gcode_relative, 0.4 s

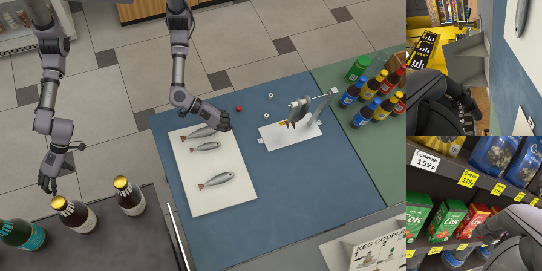R 525 -173 45, 21 -1 -98, 89 -40 20, 96, tips 15 -12 123, 26 105 124, 5 106 125, -16 106 122, -40 102 103. L 278 463 133, -28 82 -50, -88 -43 -19, 23, tips 15 -20 124, 23 -73 125, 5 -43 74, -11 -40 66, -27 -38 60. Base. Camera 913 346 1340, -42 1 -91, -4 100 3

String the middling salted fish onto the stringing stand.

T2 G91 G1 X-12.2 Y-45.2 Z-36.7 A-15.2 B-5.7 C1.3 S22.2
